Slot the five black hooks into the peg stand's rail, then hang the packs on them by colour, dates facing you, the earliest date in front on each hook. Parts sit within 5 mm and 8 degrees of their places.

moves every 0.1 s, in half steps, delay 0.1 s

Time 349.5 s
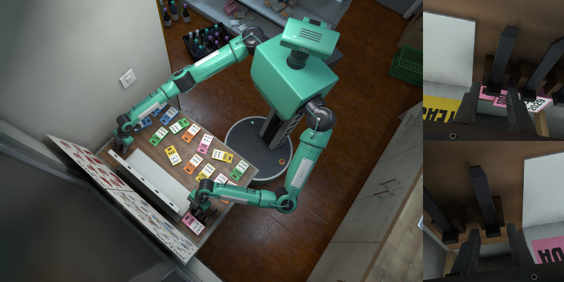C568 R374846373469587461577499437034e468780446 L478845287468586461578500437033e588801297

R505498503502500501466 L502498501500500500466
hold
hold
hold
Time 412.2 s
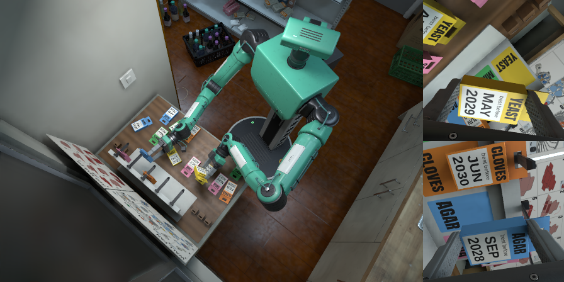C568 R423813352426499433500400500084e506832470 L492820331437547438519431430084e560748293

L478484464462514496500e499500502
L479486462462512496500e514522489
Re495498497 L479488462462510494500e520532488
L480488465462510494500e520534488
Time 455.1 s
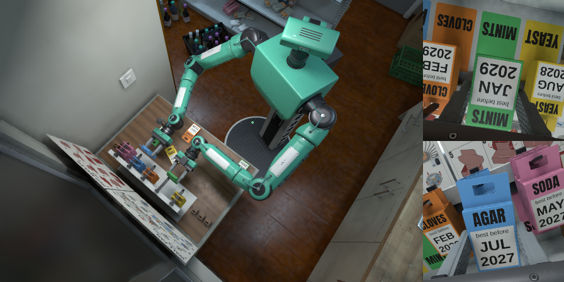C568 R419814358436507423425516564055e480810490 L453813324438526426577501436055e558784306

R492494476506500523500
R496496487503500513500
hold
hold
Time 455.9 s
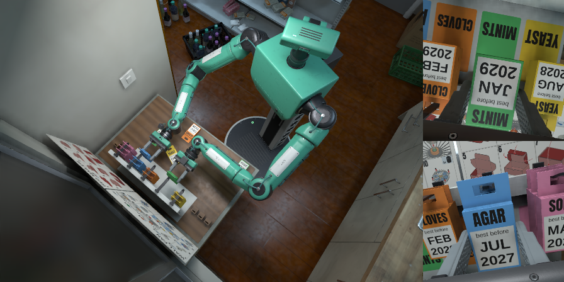C568 R417813354436500423423500564055e482812485 L453813324438526426577501436055e558784306

R489500486 L477498470
R487500482 L466500456e492490503
R488500483 L463502450e490486502
R490500484 L465500451
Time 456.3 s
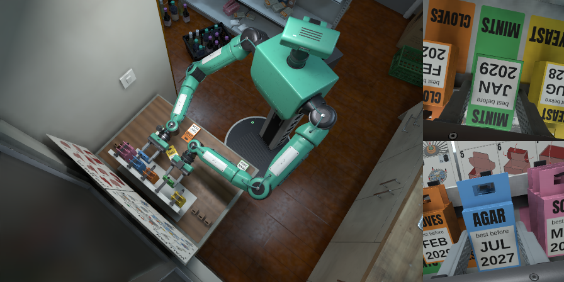C568 R415813351436500423423500564055e481812482 L447814318438525425577501437055e557783307

R492502489 L471500460
R497502492 L483498476
R499504497500500500515 L494502490500500500515
hold
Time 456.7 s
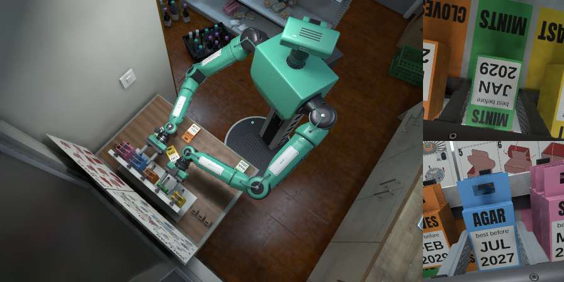C568 R413814348436500423423500564056e482812478 L442814311438526425577501437055e555782307

L502500501
hold
R504498502499500497500 L504498502499502497500
R512500511494500486500 L513500513498504486500
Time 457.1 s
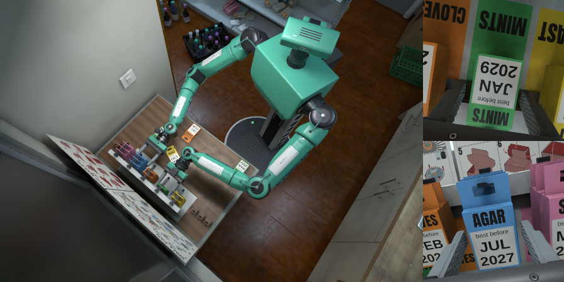C568 R413815348436500423423500564070e482813478 L442815310439526425577501437070e555782307

R519500521489500472500 L523502525498508470500
R524500528488502462500 L528502532498510463500e496476491
R521498529486504461500 L528502532499512462500
R522502527486504461500 L526504533499514462500
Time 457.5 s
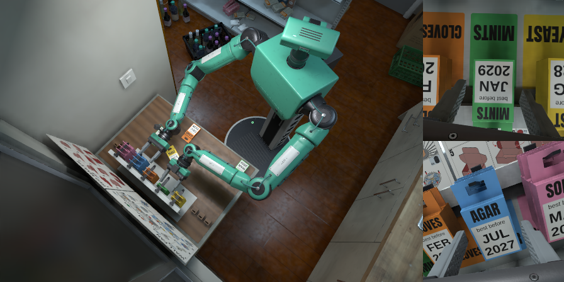C568 R416815353436507424426521564070e480811483 L446815315440537429572484432070e556779305

R520504528488504462500 L526506533499516462506
R520502528488504462500 L526504533498516463500
R519500530488506462500 L528504534498516463500
R518502531488508462500 L525504535500518464500e492476498
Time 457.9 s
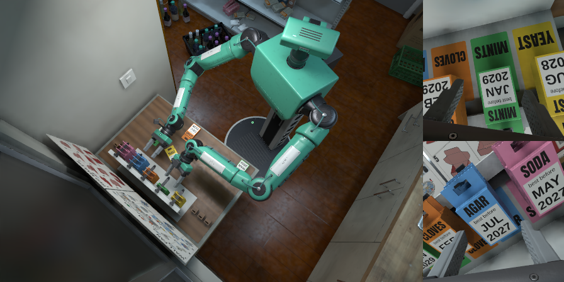C568 R420816358437517424437546563070e479809489 L451817322445551434557465425076e555775304

R515502532488508462500 L524506537500520464500
R511502530488508462500 L521504538502520465500
R509500531488510462500 L520508539502520465500
R510500534487512464500 L516506539501522467500
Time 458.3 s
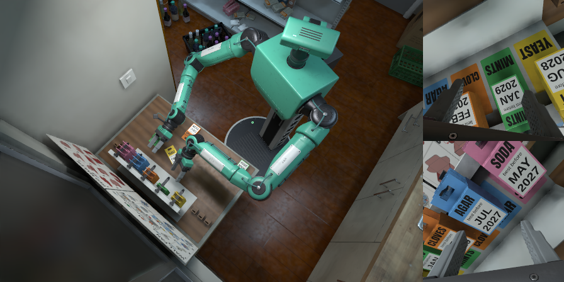C568 R423817365439527426456566561070e479808495 L455818330451565442535454419076e554770303

R510502534489512465500 L513508540503524468500
R508504533489512463500 L509510540505524469500
R505502534489514463500e505502516 L507512539505526469500
R503502533489516465500 L502512539505526469500
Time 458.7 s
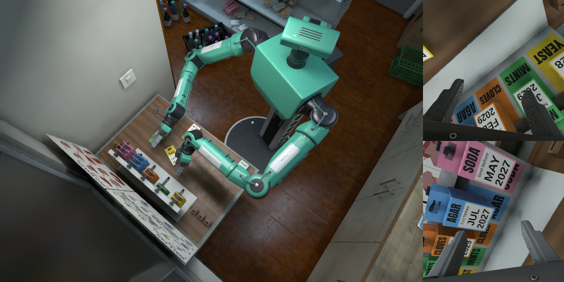C568 R424818372441537428481580557070e480807501 L457821338458577451509450414076e551768305

R505502534489516465500 L498514539506528470500
R503502533489516465500 L494514538507528472500e478490522
R502502535489516465500 L494516538507528472500
R502502535490518466500 L491516536506530474500
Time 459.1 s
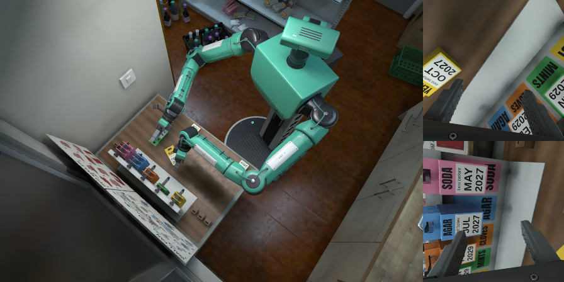C568 R424819379443546432509586550070e482808505 L456824346467586462481454413076e547766309

R501500534490520466500 L491518536508530475500
R502502532490520466500 L490520533510530476500
R502502532490520466500 L488520532512532477500
R501502534492520467500 L487522529511532479500
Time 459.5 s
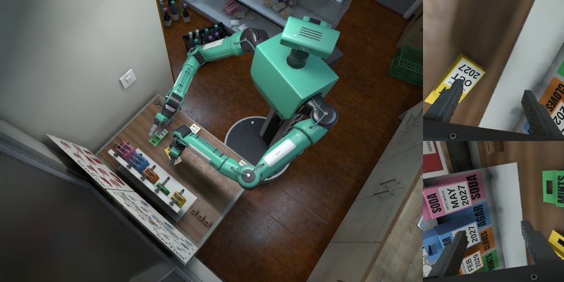C568 R424820386447554435536584541070e483808508 L454828354477593473455465418076e543766315

R501500534491522469500 L487522529511532479500
R501502534491524469500 L488522528513532480500
R501502534491524469500 L489522526514532482500
R501502534493524470500 L490526524515534483500
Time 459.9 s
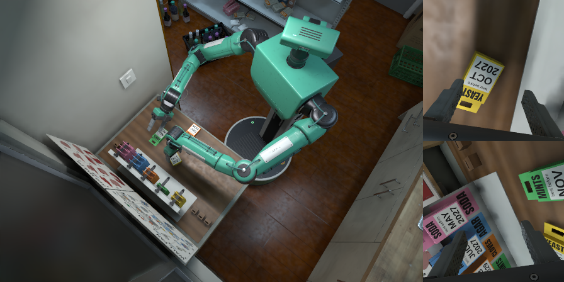C568 R424821394450562440561575527070e485808511 L450833360487598485432480429076e539768321

R502502532493524470500 L492530521515534483500
R502502532493526470500 L496532516514532485500
R499500533495526470500 L498532513513528488500
R499500533495526470500 L502520505508518493500
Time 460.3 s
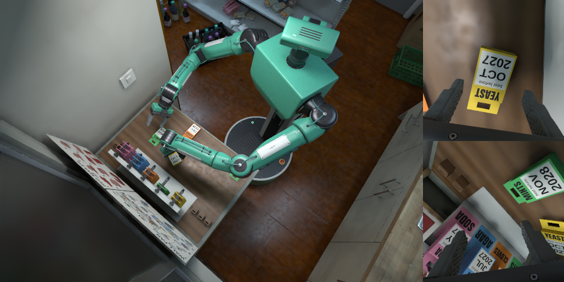C568 R424822401454570445579560511070e486809512 L448840364497600498416496446076e536772328

R498500535495528470500 L504506502
R500502536494530472500
R501502534496530473500
R499502533496528473500
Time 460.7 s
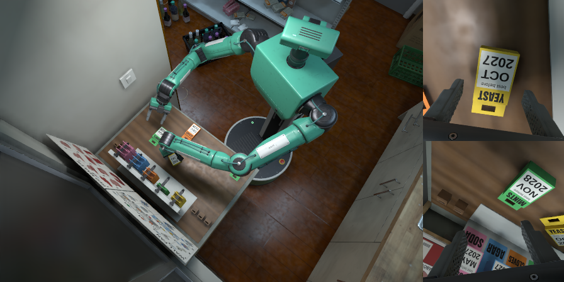C568 R423822408459576450590542491070e487809513 L448842364499600500413499450076e535773330

R497500532497530474500
R499500533497530474500
R499500533497532474500
R500500536497532474500
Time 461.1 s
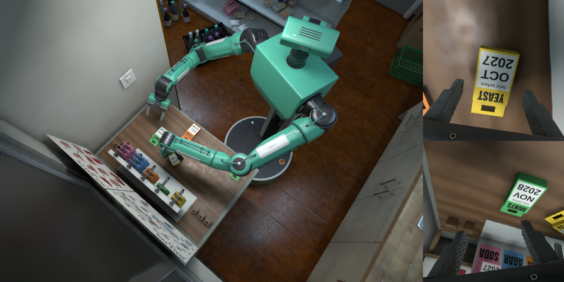C568 R422823415464583456592524470070e487810514 L448842364499600500413499450076e535773330

R498500535498532477500
R498500535500532478500
R499502533500532478500
R499500533501530480500
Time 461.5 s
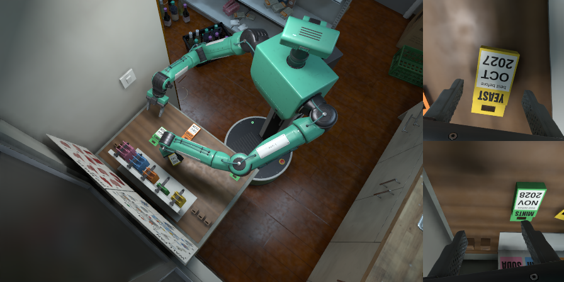C568 R421823422470588463586508449070e488810514 L448842364499600500413499450076e535773330

R500500531501526485500
R501498521500516491500e503506495
hold
hold
